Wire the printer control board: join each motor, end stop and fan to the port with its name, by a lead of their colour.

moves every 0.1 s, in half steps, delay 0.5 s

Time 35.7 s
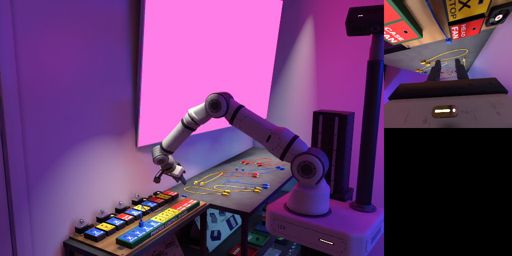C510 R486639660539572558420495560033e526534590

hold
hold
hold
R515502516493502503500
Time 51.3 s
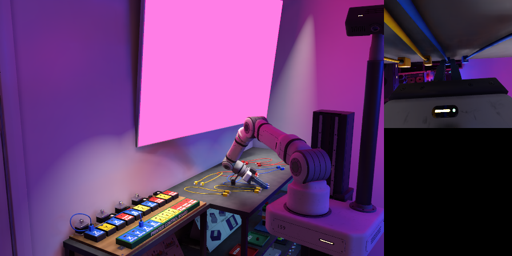C510 R599658700583553483520500598012e571565642

R499442498
R495414497502506503500
R491400495505512506500
R488392497507516509500
R486392496509518511500
R485392494509520511500
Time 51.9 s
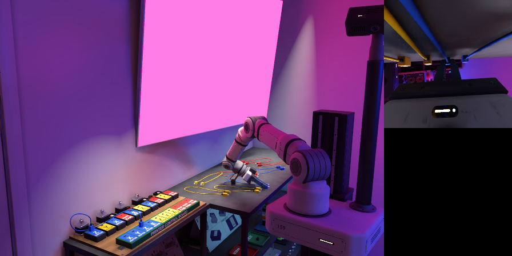C510 R599656700583553483520500598011e571564642

R485392494510520513500
R483394495511518514500
R485394494511518514500
R485394494512518516500
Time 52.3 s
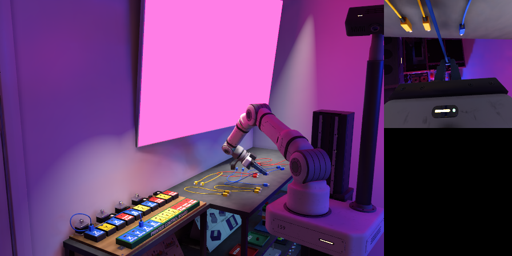C510 R597632699578558479528496596011e574545636

R483394495514516517500
R482394494514514517500
R481394495514514517500
R477396493515516519500
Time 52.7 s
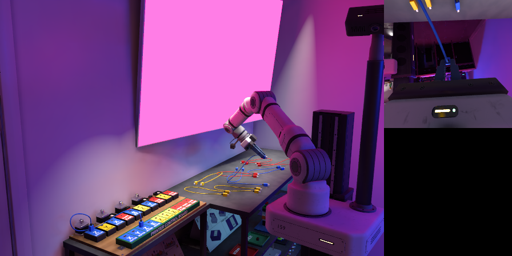C510 R594612698570567474540493591011e577534632

R470396491516516520500
R457400488516516520500
R446406484517518522500
R434416481519520521500
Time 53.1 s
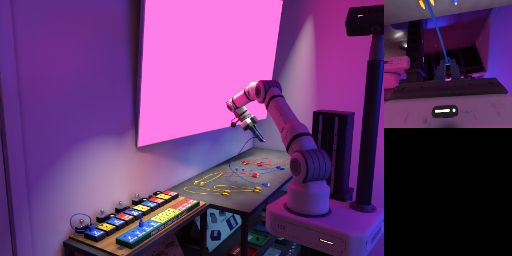C510 R590589697558577474552490585011e580523625

R423424477518522519500
R410436474516522520500
R404450472513524520500
R398460469512526518500
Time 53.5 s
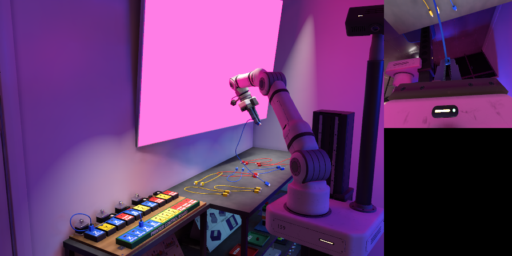C510 R582565695541589479565488575011e583513617

R394470470508526517500
R394476470505526516500
R397480470505526516500
R416482475504522515500
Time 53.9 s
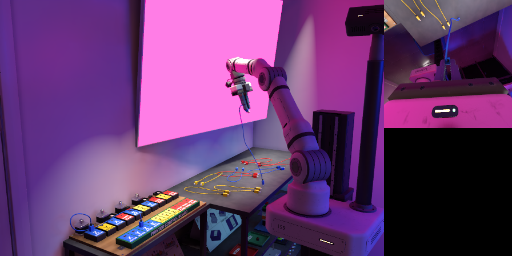C510 R564549690524596486578490562011e579509611

R439486482502514512500
R468494492499508506500
hold
hold
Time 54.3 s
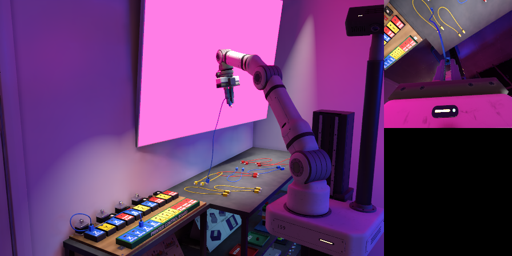C510 R544543685512599488588495547011e574509609

hold
hold
hold
hold
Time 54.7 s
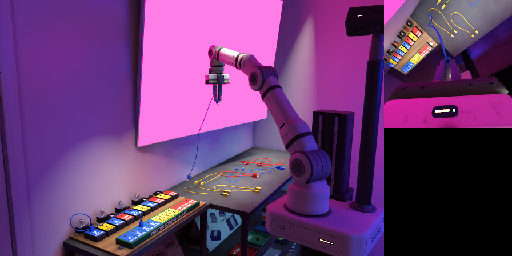C510 R531541681503599489593501536011e570509608

hold
B506500501
B517500503
B529500506
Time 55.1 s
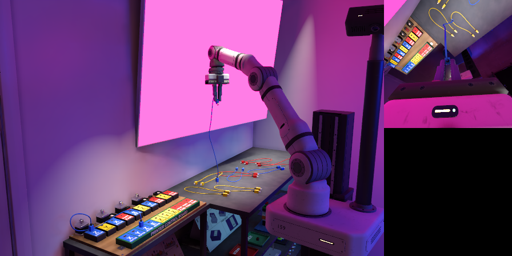C510 R531541681503599489593501536011e570510608

B539500509
B545501512
B546501514
B542500512
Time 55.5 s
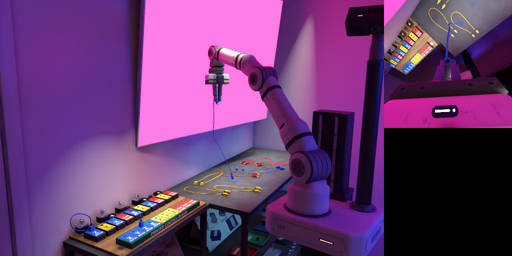C510 R530541681503599489593502536011e570510607

B532500511
B520500510
hold
hold
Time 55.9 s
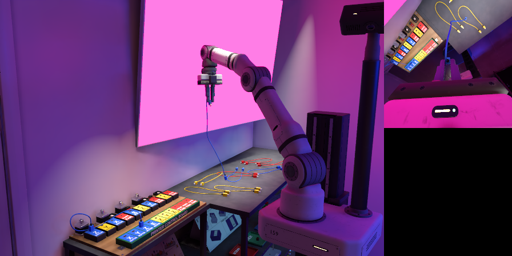C510 R519541667503599489593501537011e559510595

hold
hold
hold
hold
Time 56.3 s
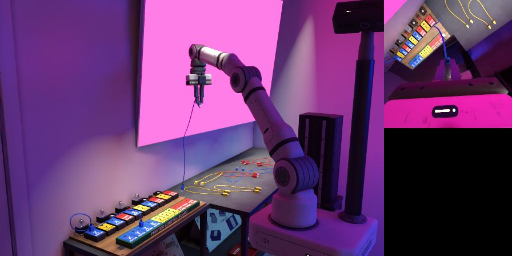C510 R507540655503599490592501538011e549509584

hold
hold
hold
hold
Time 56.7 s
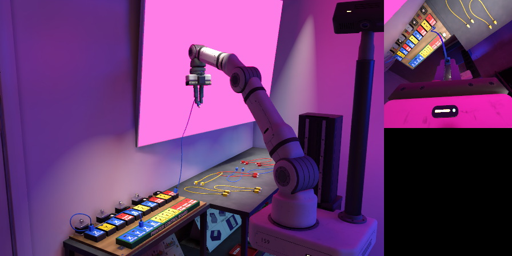C510 R507541654503599489592501539011e549510583

B500500500
hold
hold
hold
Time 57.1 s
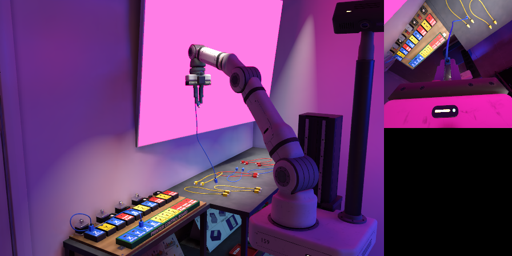C510 R507541654503599489592501539011e549510583

hold
hold
R485516484502504493500
R468534469506508488500
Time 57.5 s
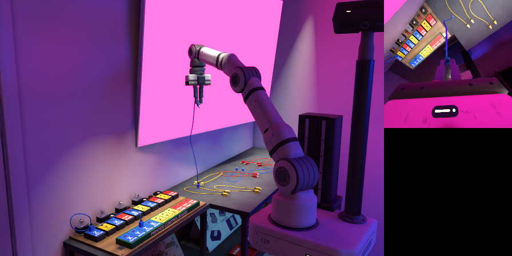C510 R507541654503599489592501539011e549510583

R449548452509512485500
R441556442509512485500
R434558437510512490500
R429556437507514497500
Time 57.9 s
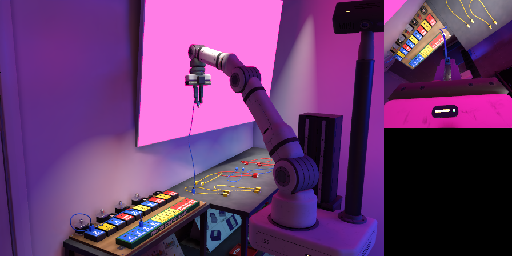C510 R507541654503599489592501539011e549510583

R423552436502516503500
R423548439499516508500
R432538447496516511500
R443528454493516513500
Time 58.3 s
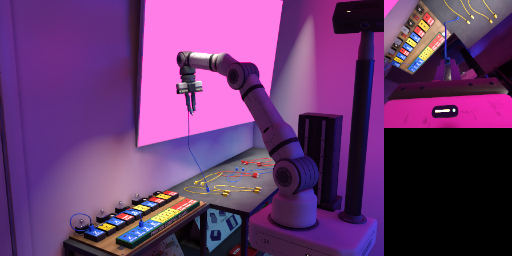C510 R497550645513599494594490532011e545505575

R444528455490518513500
R437536450490520510500
R431546442494522505500
R429556439498524501500
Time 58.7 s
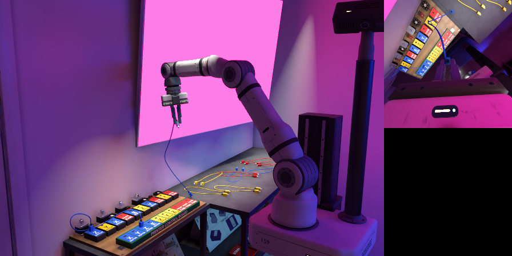C510 R481562632512599496597489521011e540504568

R434562440505526496500
R440568441509524493500
R446570446517522489500
R454568449521518488500
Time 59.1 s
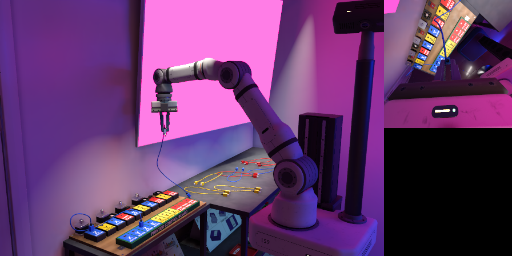C510 R466570620502599488600499505011e534506565

R465558459521512491500
R472548468519510492500
R470554465522510493500
R461568457528510493500
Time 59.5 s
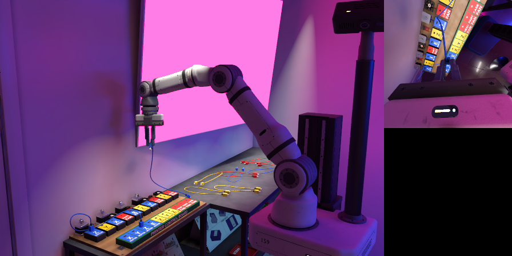C510 R454582609503600491599496489011e528508562

R451576452532510492500
R445576454532512492500
R438574460531516493500
R434570466529518495500
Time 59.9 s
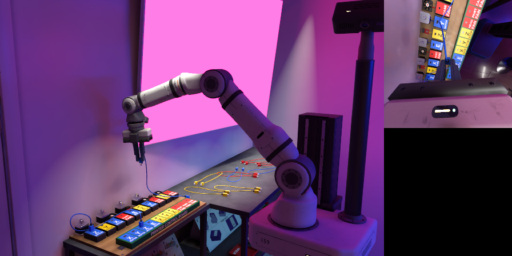C510 R445595600511599505597491477011e519512556

R436564472527518496500
R443560479524520498500
R452572487518518501500
R463588492514512502500
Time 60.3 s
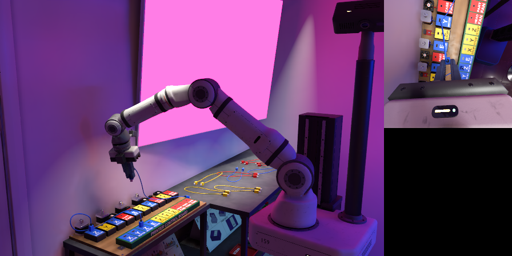C510 R435611590518595526594491467011e508521548

R481582495508506501500
R493560498
R500530500
hold
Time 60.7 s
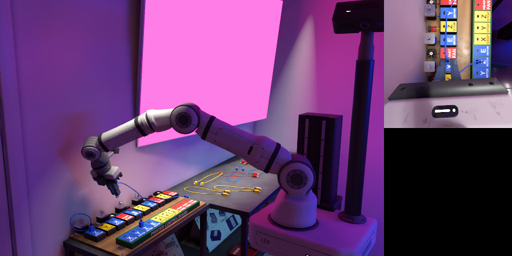C510 R422625584526587541588496453011e493543542

hold
hold
hold
hold
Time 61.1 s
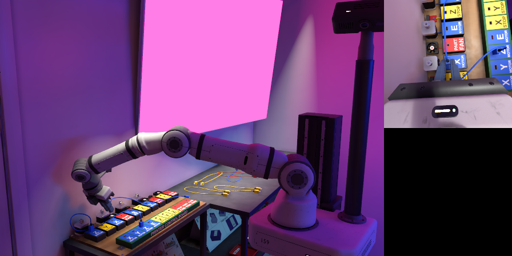C510 R417641583529584546585500447011e487561540

R503512500
R506522501503500500500
R504522502
R500514500
R500510500
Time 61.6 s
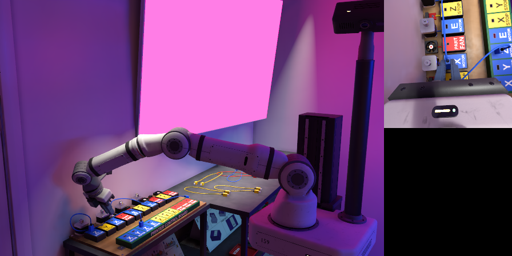C510 R417643582528585545585500448011e486561540

R500512500
R500516500
R500520500
R501526502
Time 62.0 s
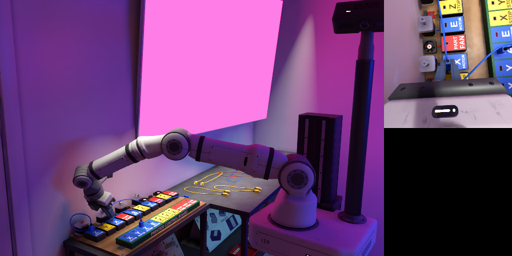C510 R418646583528584546585500448011e486562540

R500526503
R500524503
R501526502
hold
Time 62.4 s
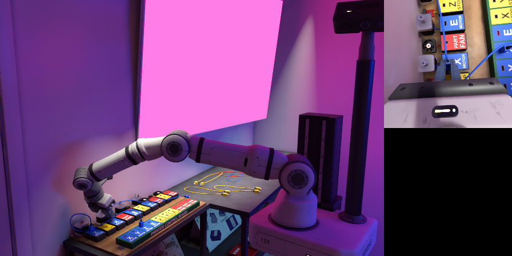C510 R418648582528584547585501447011e486564540

hold
hold
hold
R500512500
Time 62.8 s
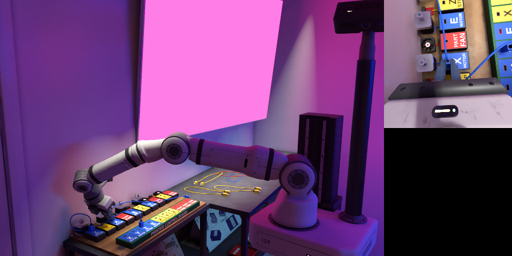C510 R417649582528584547585501447011e485566540

R500500500
R500498500
hold
hold
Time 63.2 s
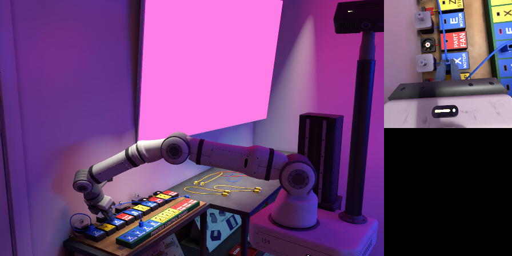C510 R417649582528584547585501448011e485566540

hold
R500496500
hold
hold
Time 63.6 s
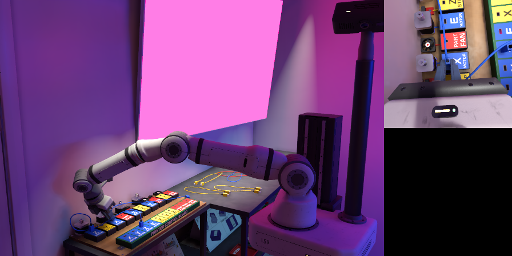C510 R417649582528584547585500448011e486564540

hold
hold
hold
hold
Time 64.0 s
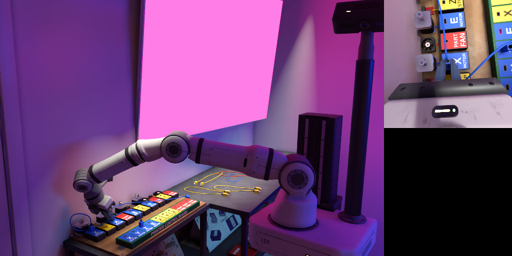C510 R417649582528584546585500448011e486564540

hold
hold
hold
hold
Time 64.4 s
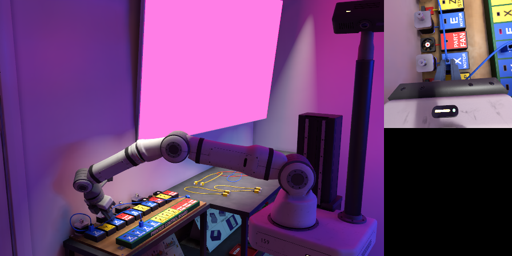C510 R417649582528584546585500448011e486564540

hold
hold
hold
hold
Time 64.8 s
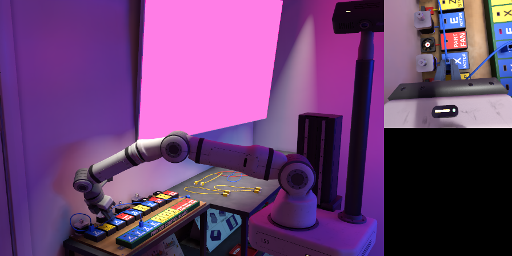C510 R417649582528584546585500448011e486564540

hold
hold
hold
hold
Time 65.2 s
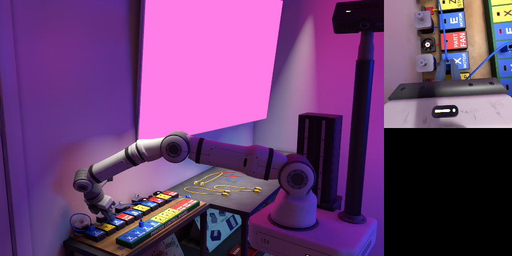C510 R417649582528584546585500448011e486564540

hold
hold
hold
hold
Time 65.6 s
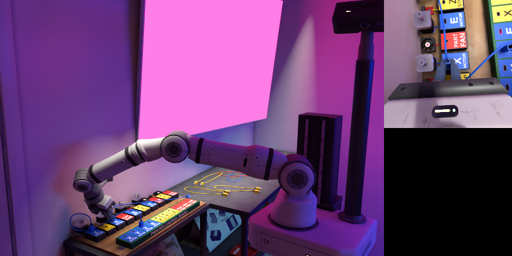C510 R417649582528584546585500448011e486564540

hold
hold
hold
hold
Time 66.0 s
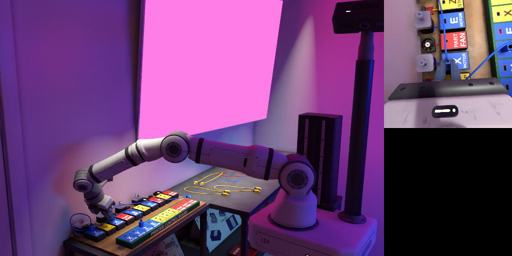C510 R417649582528584546585500448011e486564540

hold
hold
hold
R500500500500500500500
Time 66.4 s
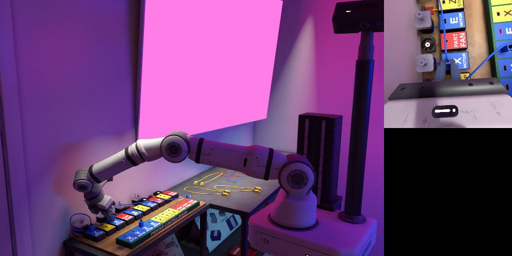C510 R417649582528584546585500448011e486564540

hold
hold
hold
R500500500500500500514
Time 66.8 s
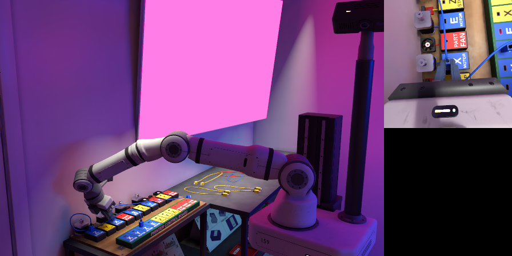C510 R417649582528584546585500448011e486564540

hold
hold
hold
hold
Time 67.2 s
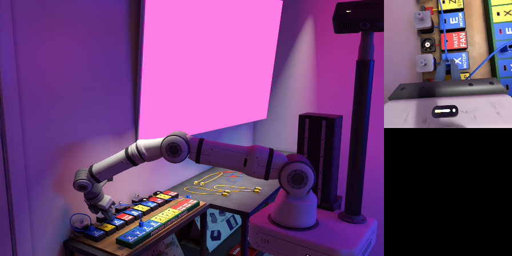C510 R417649582528584546585500447011e486564540

hold
hold
hold
hold
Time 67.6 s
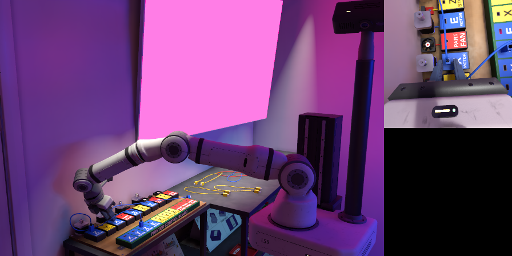C510 R417649582528584546585500447025e486565540

R503500500
hold
hold
hold
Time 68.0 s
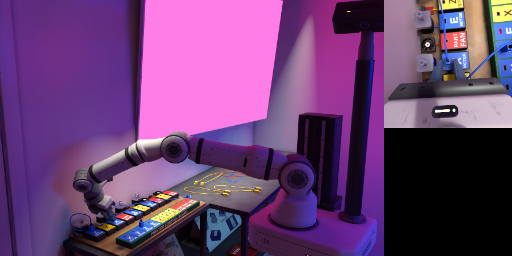C510 R417649582528584546585500447025e486565540

hold
hold
hold
hold
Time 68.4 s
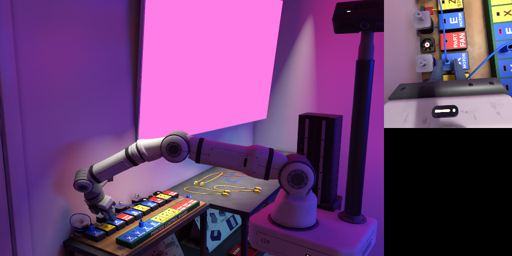C510 R418650582528584546585500447025e486564540

hold
hold
hold
R498484494503492495500
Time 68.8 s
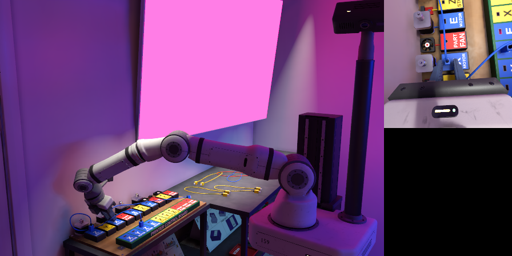C510 R418650582528584546585500447025e486564540

R497468487507484492500
R495452481511476488500
R497442477513472484503
R505432478508470481500
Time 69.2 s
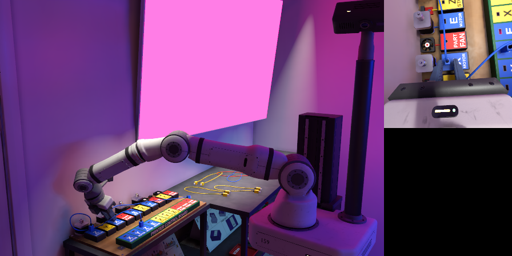C510 R418650582528584546585500447025e486564540

R521426481501472476500
R539422492492478473500
R552422497485482471500
R558422499480484472500
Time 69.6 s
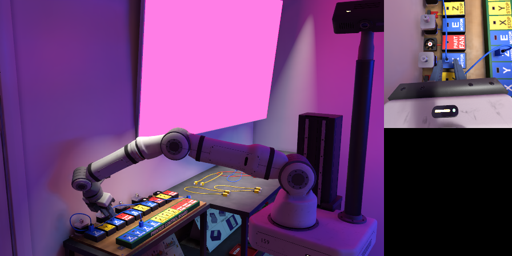C510 R417642580527579555591497459025e486558535

R561422500479484473500
R561424503477482475500
R562428507477482475500
R561434513480480475500
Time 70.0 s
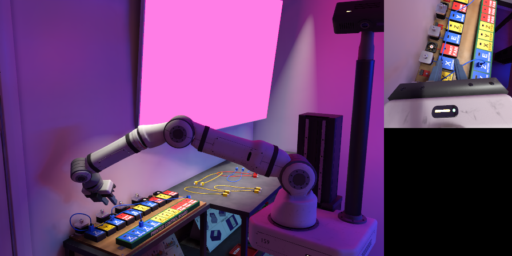C510 R423626576530575559595480478028e491543533

R562442520480478475500
R563450524481478477500
R562456530483476478500
R562464535484474477500
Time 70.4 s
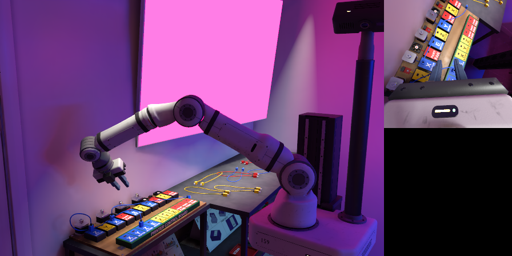C510 R434611576536577552592461493028e498531534

R560470539486474476500
R559476542486474476500
R560480547487474477500
R558488551488474476500
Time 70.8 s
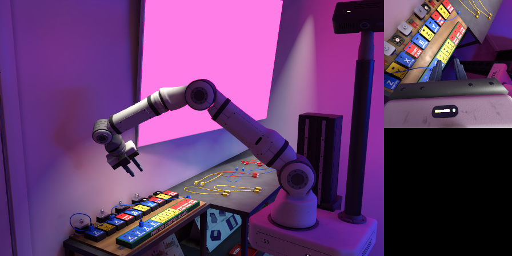C510 R447599580542578547583446514028e508518537

R555492553488474476500
R555496556490474475500
R556498558490474475500
R555500556488474476500
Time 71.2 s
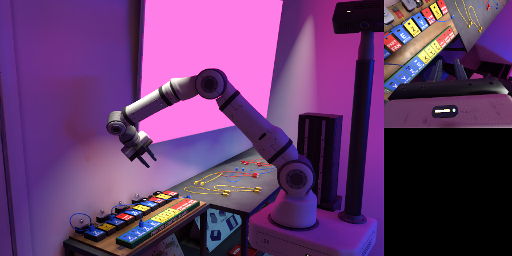C510 R460592588546576546568436537028e516510540

R555500556487474474500
R553502557487474474500
R549506555487474474500
R544510555487476474500
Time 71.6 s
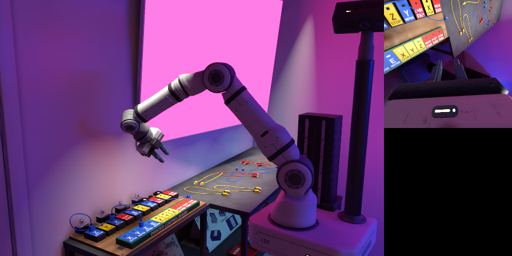C510 R473590600550571549546430554028e522506544

R538514554487476474500
R533520551486476476500
R529524549486476476500
R523530548486476476500
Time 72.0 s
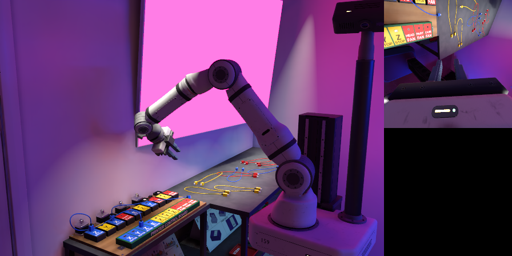C510 R485590612553566553521429568028e527503548

R517534547484476474500
R512538547484474474500
R508544545486474476500
R501548543487474477500
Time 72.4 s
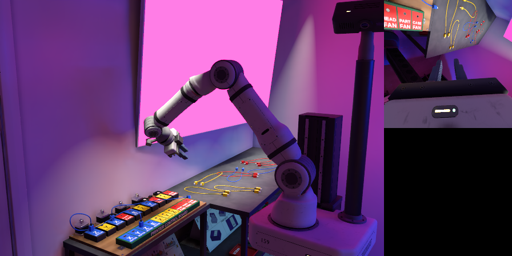C510 R494594623555562556495436576028e529504553

R495554542486474476500
R490560542486474476500
R484564541485474478500
R482568538485474478500
